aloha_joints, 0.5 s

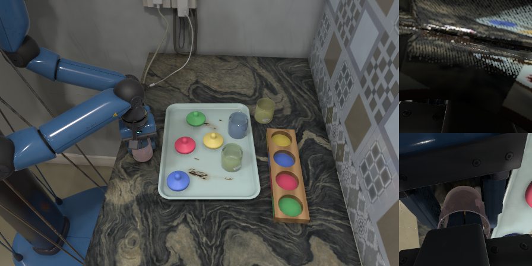R joints -42 5 92 0 -96 -68, 371 43 23, 1 0 -100, 94 34 1, 7. L joints 8 -17 86 81 -74 72, 368 41 42, 33 -91 -24, 94 34 0, 58. Torso joints 799. Base. Camera 588 -517 752, -6 66 -75, 100 8 -1
[0.133, -0.288, 1.493, 1.411, -1.285, 1.255, 0.61, -0.729, 0.083, 1.608, -0.005, -1.681, -1.188, 0.07, 0.799, 0.000, 0.000, 0.000]

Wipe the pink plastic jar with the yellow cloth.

[0.133, -0.287, 1.491, 1.411, -1.285, 1.255, 0.51, -0.729, 0.060, 1.620, -0.003, -1.614, -1.188, 0.08, 0.799, 0.000, 0.000, 0.000]
